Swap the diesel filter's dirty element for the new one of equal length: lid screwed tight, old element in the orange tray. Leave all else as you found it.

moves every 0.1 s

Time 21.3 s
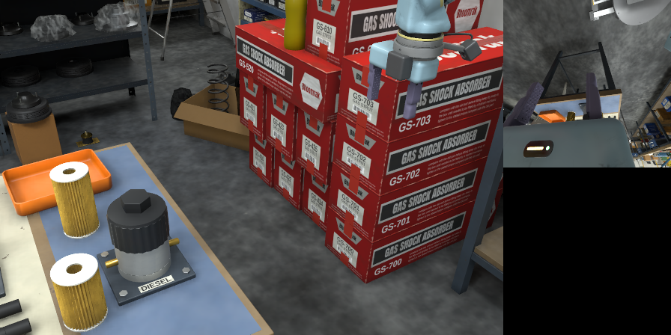C531 R561584429500600500548500412072e588493363

hold
B500496500
B500485500
B500471500
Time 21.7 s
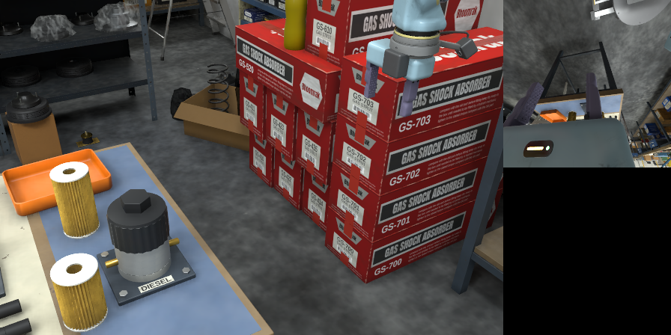C531 R560584430500600500548500412072e587493365

B500458500
B500449499
B499443499
B499442500
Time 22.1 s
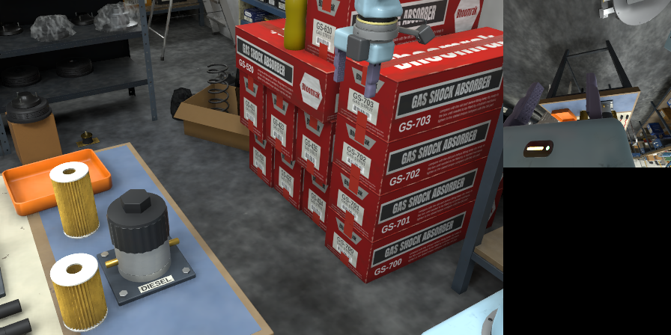C531 R548584452500600500548500412072e577493383

B500445500
B500452500
B500463500
B500478500
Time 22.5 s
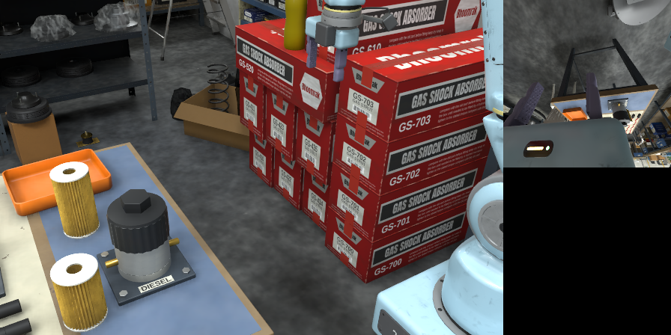C531 R539584469500600500548500412072e567493402

hold
hold
hold
hold
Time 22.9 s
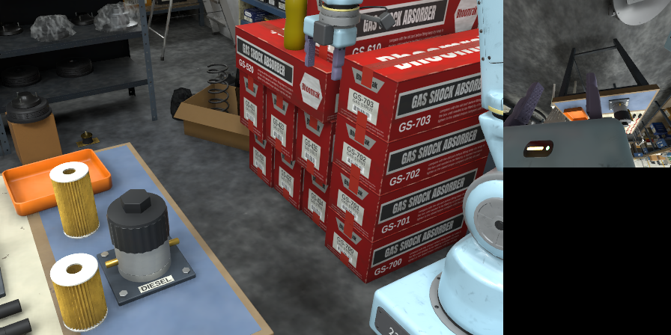C531 R539584469500600500548500412072e566493403

hold
hold
hold
R499500499500509500500
R496500496500520500500
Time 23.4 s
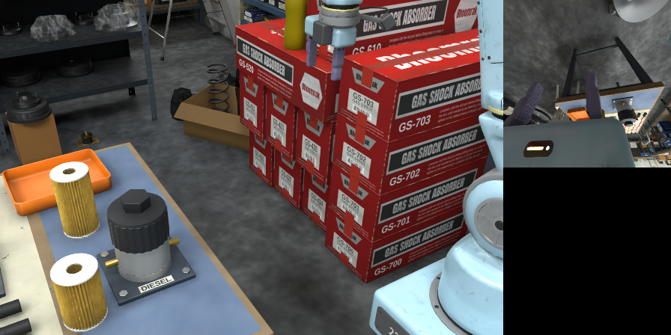C531 R538584469500600500540500408072e566493403

R490500490500531500500
R485500485500540500500
R482500481500542500500
R480500479500542500500
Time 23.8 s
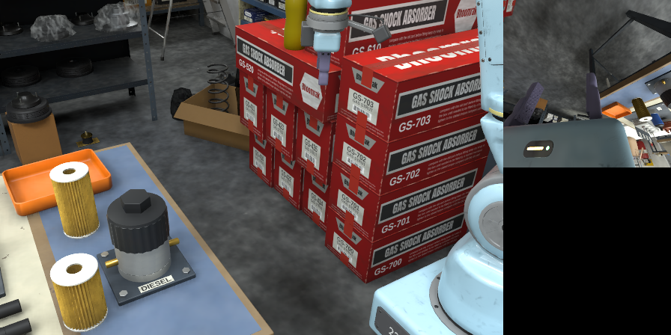C531 R533584463500600500491500400072e564492399

R479500478500541500500
R478500477500541500500
R477500476500541500500
R476500476499540500500
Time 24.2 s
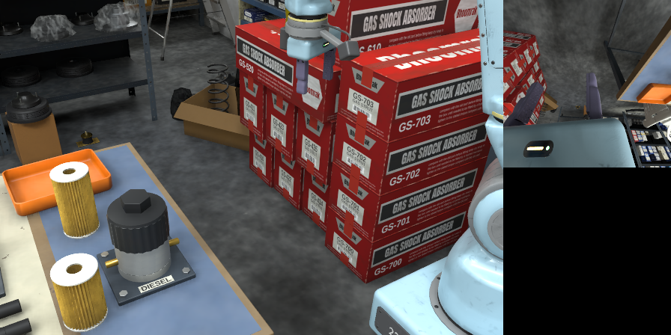C531 R522584452500600500430500429072e562492394

R476500476499540500500
R476501476500540500500
R476500475500540500500
R476500475500539500500
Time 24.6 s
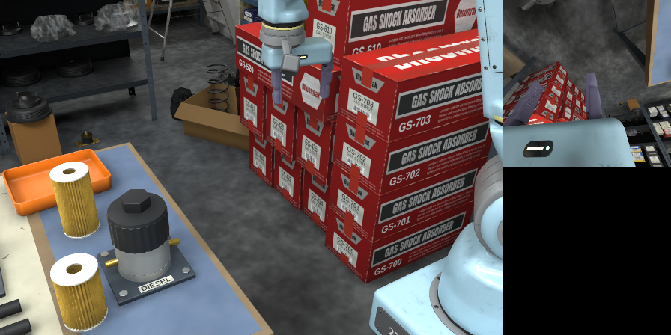C531 R512584443500600500404500473072e559492390

R475500475500540500500
R475500475499540500500
R474500474499541500500
R474501473500541500500
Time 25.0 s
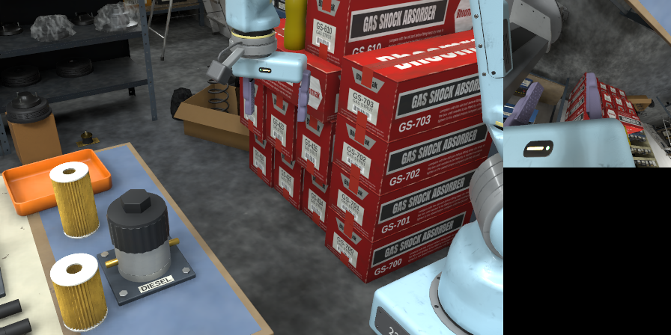C531 R499584431501600500408501539072e555492386

R474501473500541500500
R474500473500543500500
R473500474500543500500
R473500473500544500500
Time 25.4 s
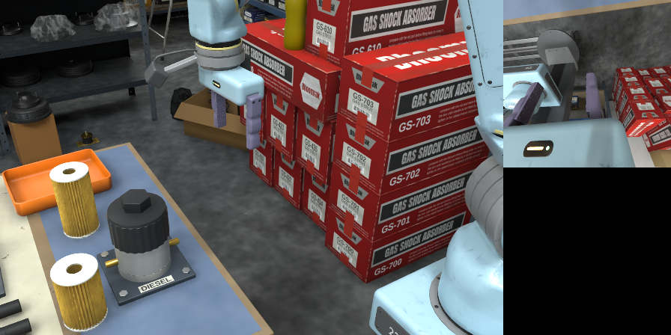C531 R487584420501600500450500586072e549494381

R474500473500544500500
R474500473500545501500
R474500472500546501500
R474500473500547500500e484508483
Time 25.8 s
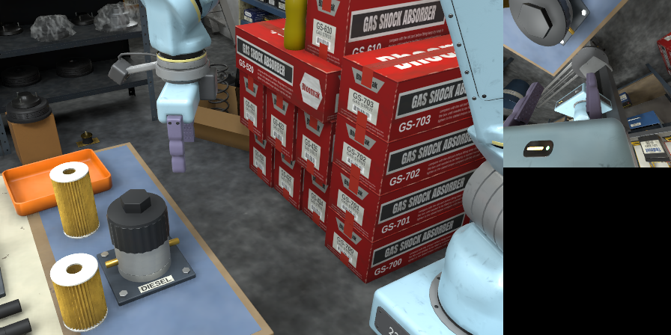C531 R476584408500600500515500599072e541497373

R474500474500549500500e483510481
R477501477500547500500e482511477
R484501483500537500500e485511475
R490501490500527500500e486513471
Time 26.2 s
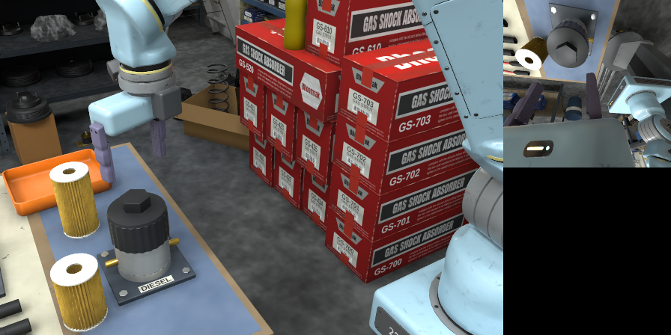C531 R468584400501600500566499575072e534502364

R493501493500522500500e483518463
R494501493500519500500e482522460
R496500496500517500500e483522465
R498499499500514500500e487519474
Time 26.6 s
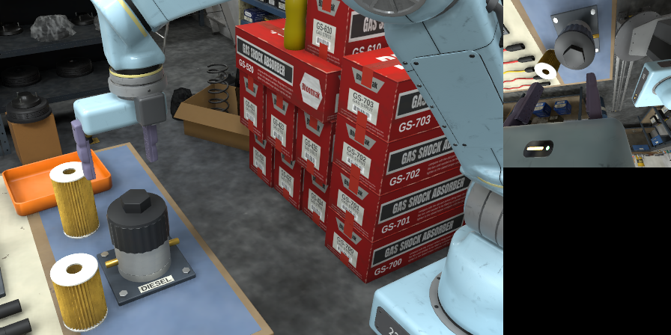C531 R465584397500600500587500550072e526510348

R499500499500507500500
hold
hold
hold
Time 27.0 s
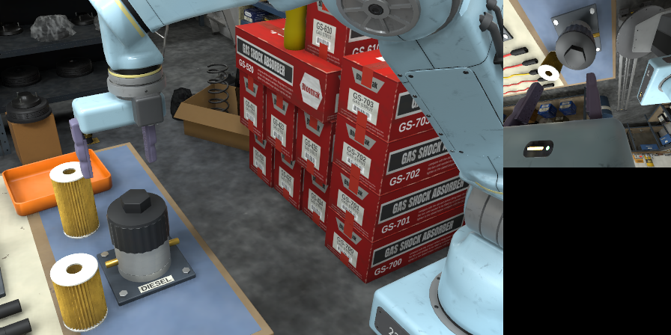C531 R465584397500600500588500547072e525513345

R500508501500500500478e493508493
R500516502500499500500e487516488
R499525502e482522484
R499528502500498500500e480527483
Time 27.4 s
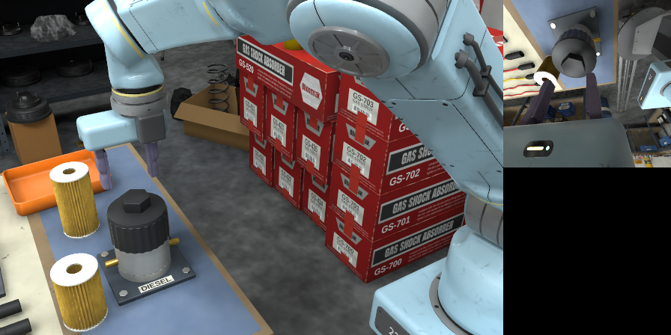C531 R465592398500600500588500548050e520518341

R498527501e481527484
R498522499e484525487
R498514499e489519490
R497509499e493514493
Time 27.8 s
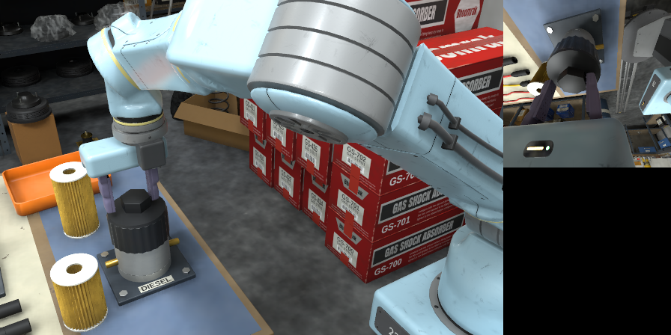C531 R464600398501600500587500549050e513529335

R498504499e496507497
hold
hold
hold
R500500500500500500460
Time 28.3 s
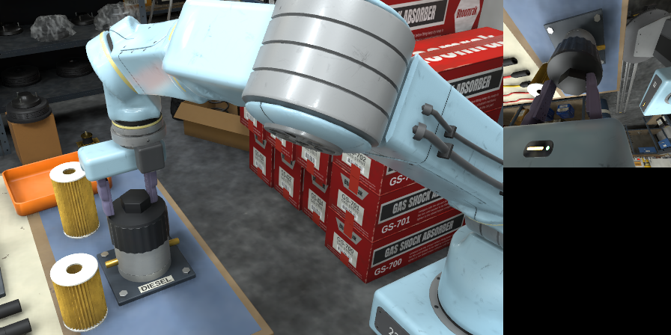C531 R463601397500600500587500549050e512531335

R500500500500500500460
R500500500500500500460
R500500500500500500464
hold
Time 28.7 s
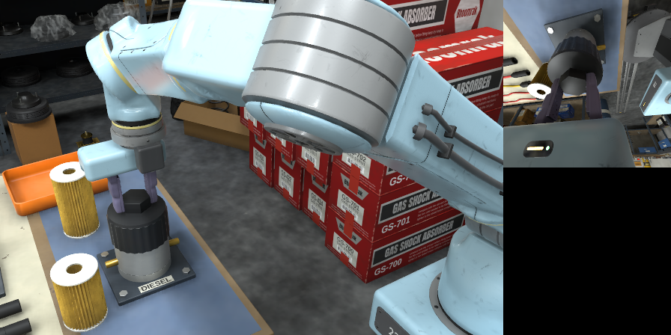C531 R463601397500600500587500549035e512531335

hold
R500500501500498500500
R500500501500494500500
R499500502500488500500
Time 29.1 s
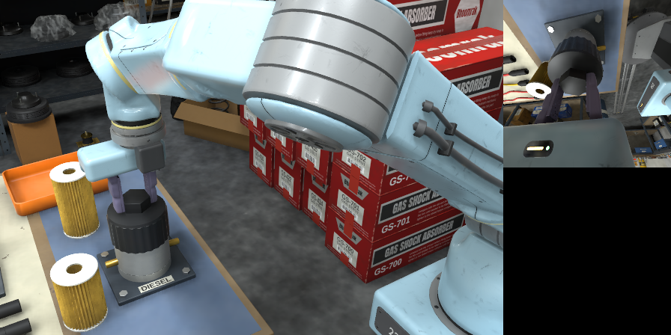C531 R463601398500600500585500553035e512530335

R498500502500481500500
R497500503500472500500
R496500504500463501500
R494500504500454501500
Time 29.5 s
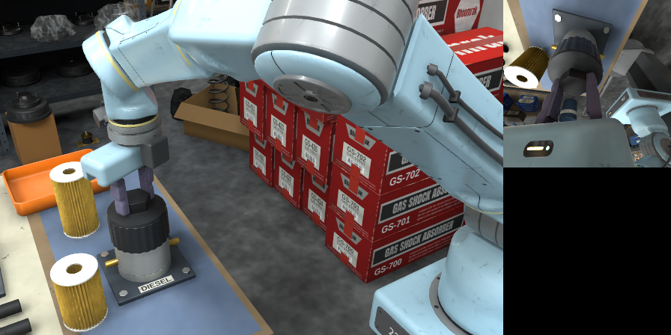C531 R462601399501600500553500585035e514525340

R492500503499448501500
R492500501499444501500
R491500500499444501500
R492499498499444501500
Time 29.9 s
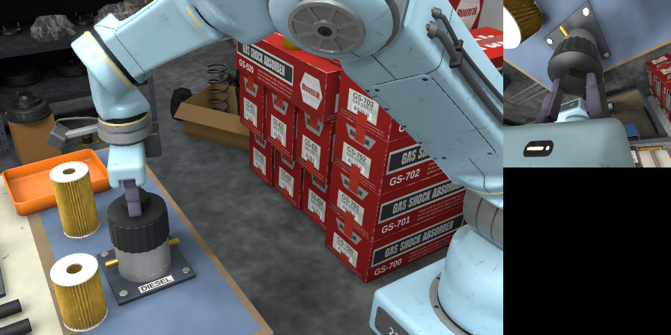C531 R458601399501600500474500596035e516518351

R492499496499444501500
R493499495499444500500
R494499493499444500500
R496499493499444500500
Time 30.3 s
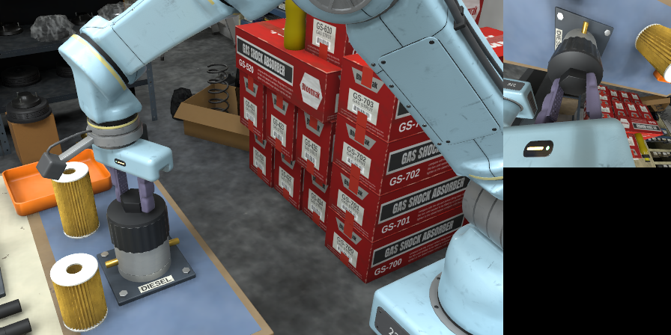C531 R455601397500600501410500544035e518513360

R497499492499444500500
R499499492499445500500
R501499491499444500500
R502499492499444500500
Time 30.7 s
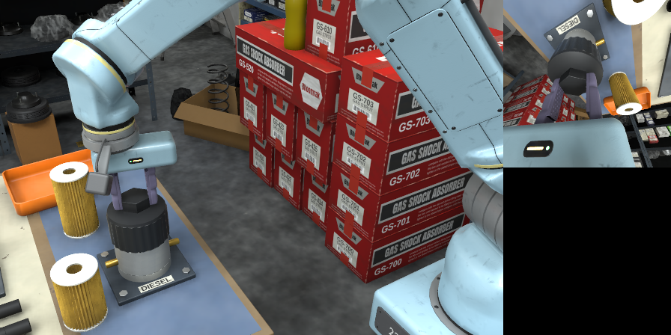C531 R455601394500600500407501463035e521510367

R504498493499444500500
R505498494499444500500
R506498495499443500500
R507498497499443500500
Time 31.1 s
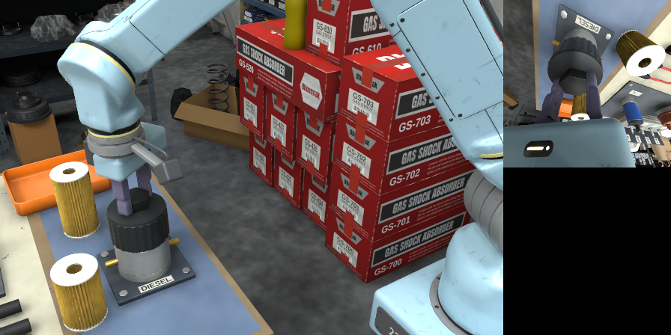C531 R458601391501600500465501406035e525507374

R508498498499444500500
R508498500499444500500
R507498502499444500500
R507498503499444500500
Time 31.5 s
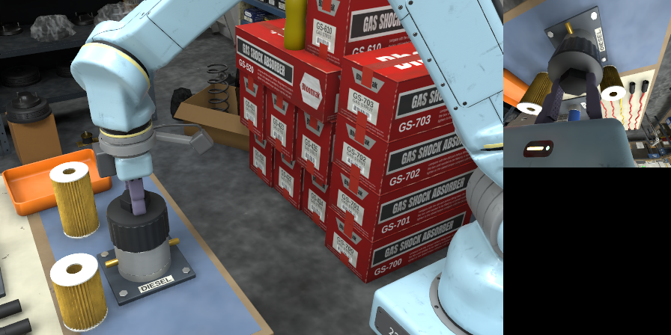C531 R462601392501600500547500412035e528504380

R506498505499444500500
R505498506499444500500
R503498507499446500500
R501498507499447500500
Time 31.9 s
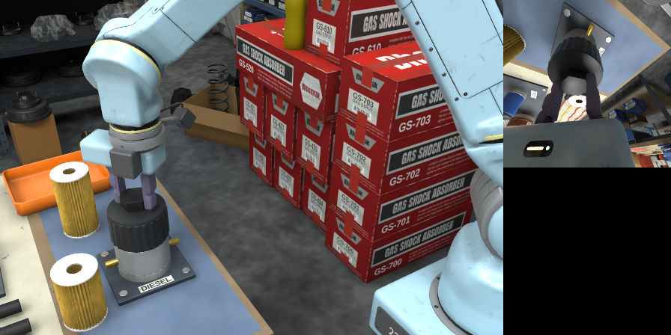C531 R464601394500600500597500474035e531503388

R500498507500447500500
R498498507500446500500
R497498507500447500500
R496498506500448500500
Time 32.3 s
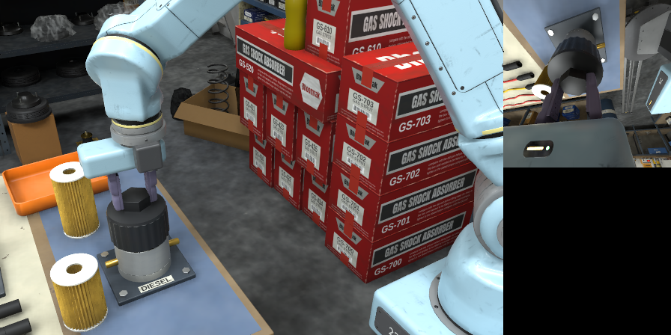C531 R463601397500600500591500542035e531504395

R495498505500453500500
R495498504500460500500
R496498502500471500500
R497498501500481500500
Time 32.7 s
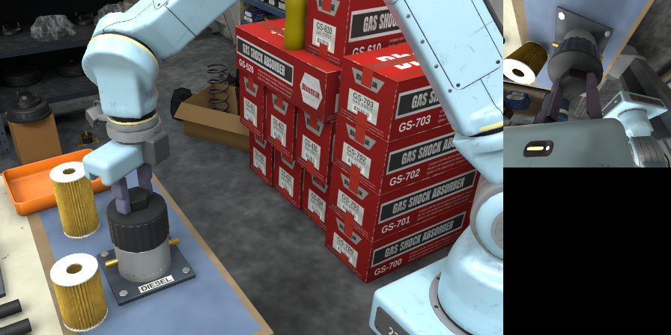C531 R462601399500600500548500588035e531506400

R498498500500491500500
hold
R500498500500500500500
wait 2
R500500500500500500500
hold
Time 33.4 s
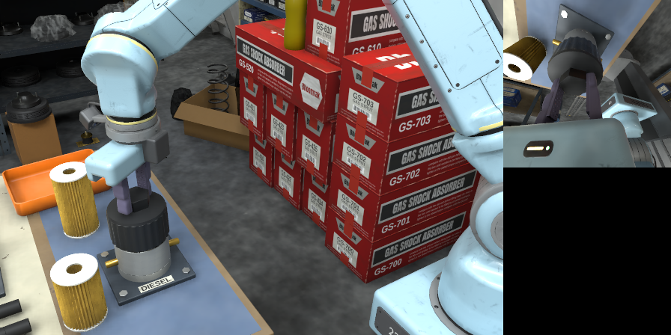C531 R461601399500600500543500590035e531506401

hold
hold
R500500500500500500515
hold
hold
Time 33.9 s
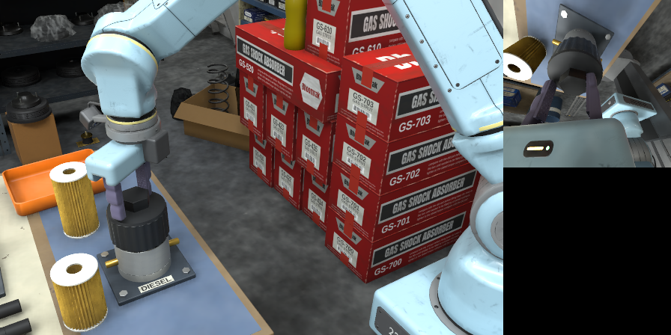C531 R461601399500600500543500590050e531506401

hold
R501500500500502500500
R504499502500509500500
R507498503500517500500
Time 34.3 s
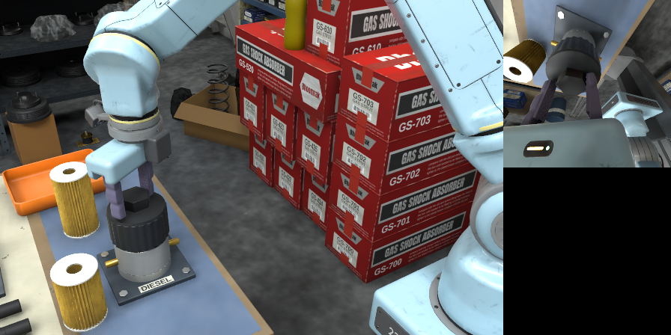C531 R462600400500600500551500586050e531506401

R507499500499529500500
R507500496500539500500
R506500493500546500500
R506500490500551500500
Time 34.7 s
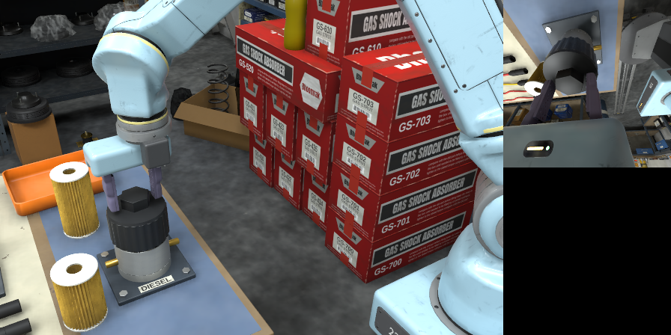C531 R465600398500600500591500542050e533504396

R503500489500552500500
R501499489500552500500
R499500489500552500500
R498500489500552500500
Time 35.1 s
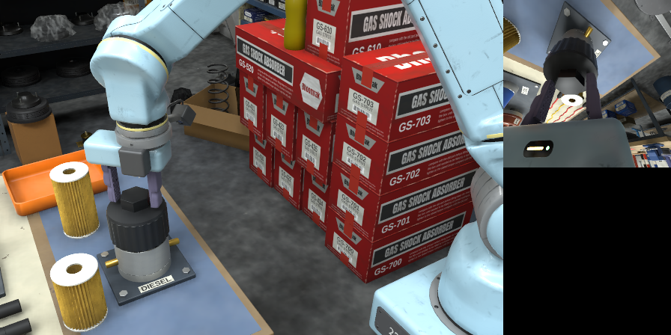C531 R465600393500600500594500466050e533502388

R495500489500553500500
R493500491500554500500
R491500493500555499500
R490500495500555499500
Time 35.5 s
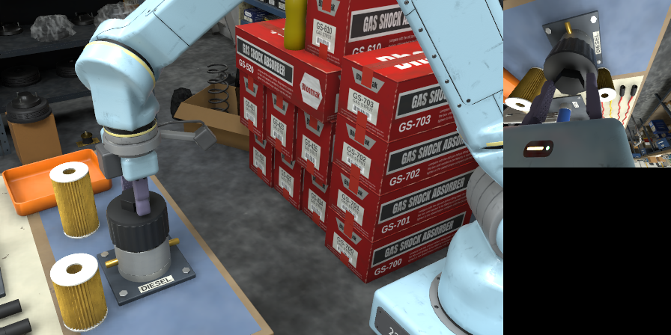C531 R463600390500600500549500413050e530503381

R489501496500555500500
R488500498500555500500
R488500501500555500500
R489501504500554500500
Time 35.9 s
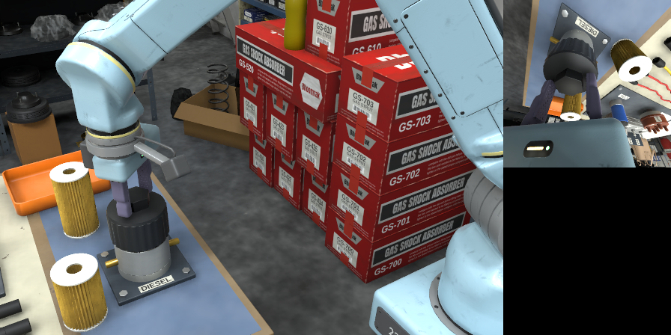C531 R458600389500600500469500405050e526506374

R490500506500555500500
R491500508499555499500
R493500509500554500500
R495501511500554500500
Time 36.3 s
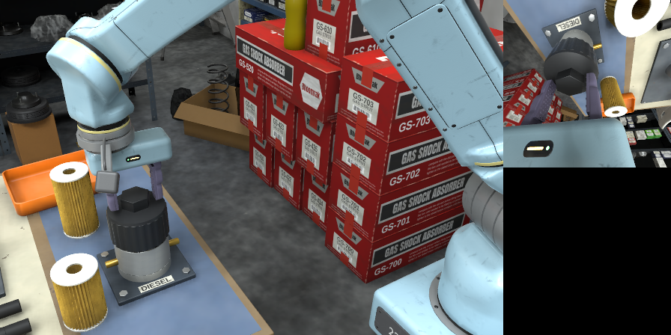C531 R454600393500600500406500467050e522509368

R497500511500555500500
R500501512500555499500
R502501511500555499500
R504501511500555500500
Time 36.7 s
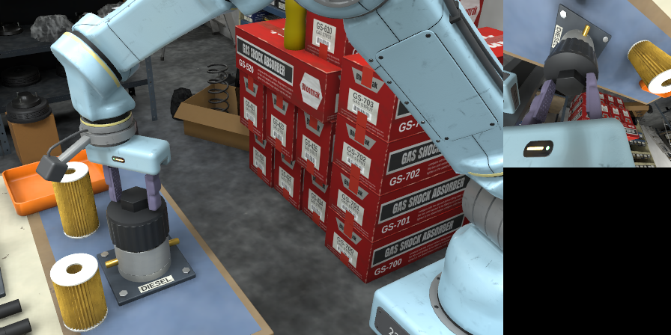C531 R454600398501600500412501547050e518513363

R507500510500555500500
R509500508500554500500
R510500506500554500500
R511501504500554500500
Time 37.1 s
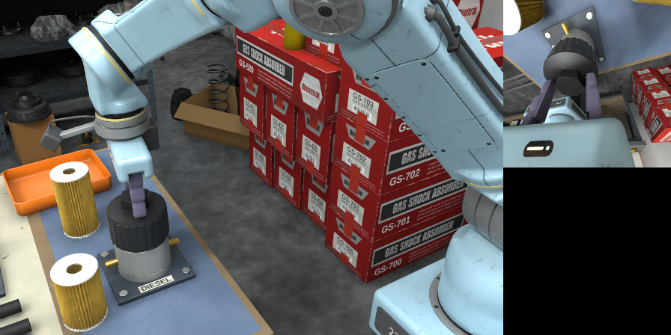C531 R457600401500600500464500593050e517516355

R511500502500551499500
R510500500500547499500
R506500497500537500500
R503500494500526500500
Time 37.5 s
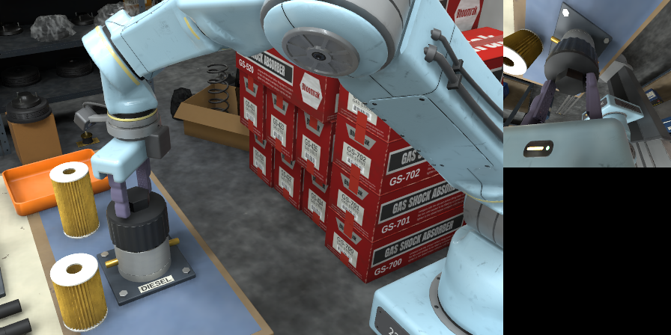C531 R461600400500600500536500593050e515520346

R501501495500514500500
R500501497500505500500
hold
hold
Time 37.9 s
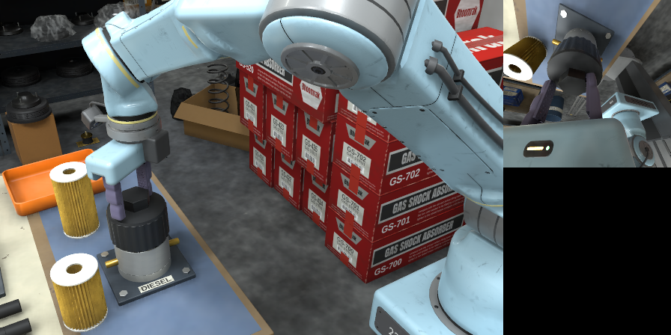C531 R461600399500600499544500590050e515522344

R500500500500499500460
R500500500500500500460
R500500500500500500460
R500500500500500500462
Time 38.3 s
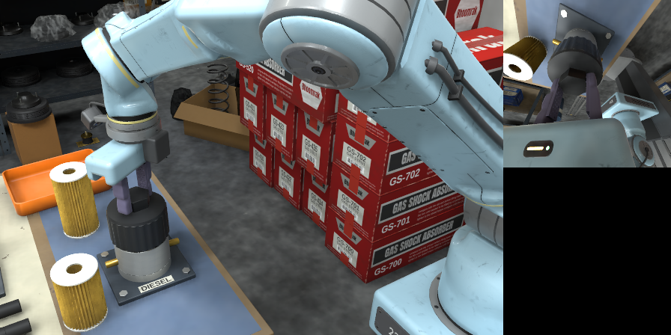C531 R461600399500600499544501590035e515522344

hold
hold
R500500501500497500500
R499500501500489500500
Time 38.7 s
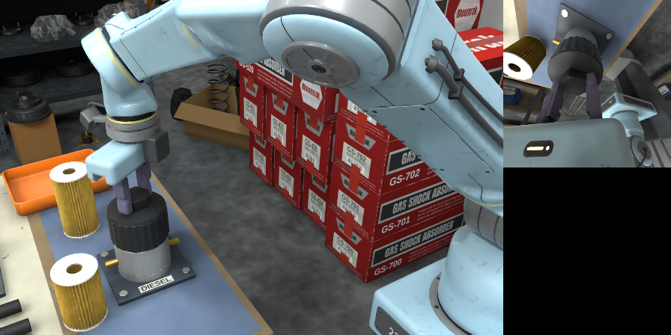C531 R461600399500600499541501591035e515522344

R497499501500479500500
R495499501500468500500
R494499500500459500500
R493498499500451501500
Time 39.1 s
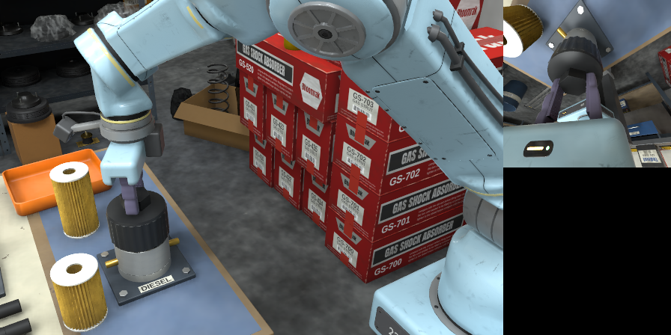C531 R459600400501600500490500600035e516518350

R492498498500446501500
R493497496500444501500
R494497494500444501500
R495497493500445501500
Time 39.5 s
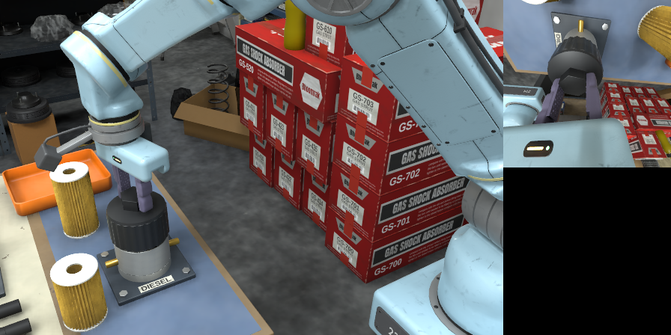C531 R456600398501600500420501560035e519513359

R496497492499445501500
R498497492499444501500
R500497491500445501500
R502497491500445501500
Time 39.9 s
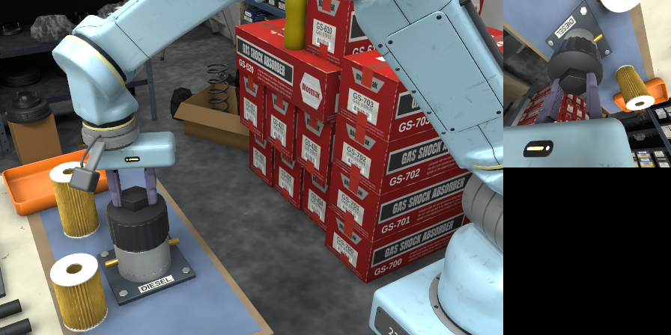C531 R455600395501600500402501481035e521510366

R503497492499445501500
R505497493499445500500
R506497494500445500500
R507497495500444501500
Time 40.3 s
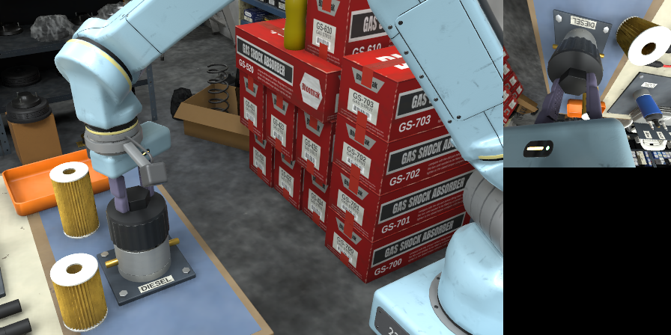C531 R457600392501600500448500415035e524507372

R508497497500444501500
R509497498500444501500
R509497500500445500500
R509497502500445500500
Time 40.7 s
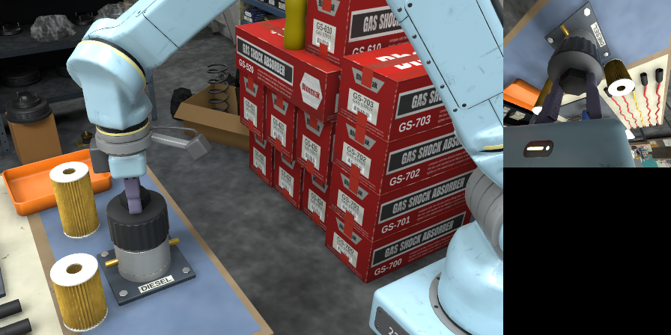C531 R461600391501600500528500404035e528504379

R508497503500445500500
R507497505500444500500
R506497506500445500500
R504497507500446500500
